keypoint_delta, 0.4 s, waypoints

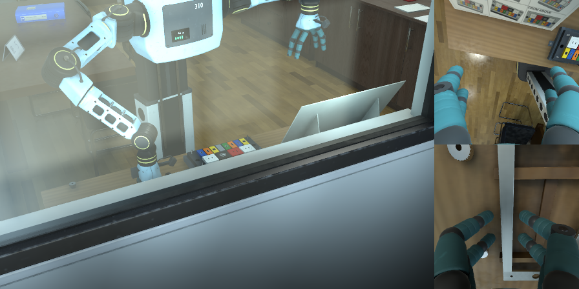R -234 944 1286, 0 100 0, 43 0 -90, 33, tips 19 -25 131, 19 25 131, -19 25 131, -19 -25 131. L 303 628 1722, 0 100 0, -81 0 -59, 112, tips 19 66 131, 19 -66 131, -19 -66 131, -19 66 131. Base. Camera 966, -1 51 86, 100 3 0

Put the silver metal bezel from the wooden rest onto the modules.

R500500500507500485493500514t500510500i500492500m500492500r500508500 L500500500500500499500500499 B500500500
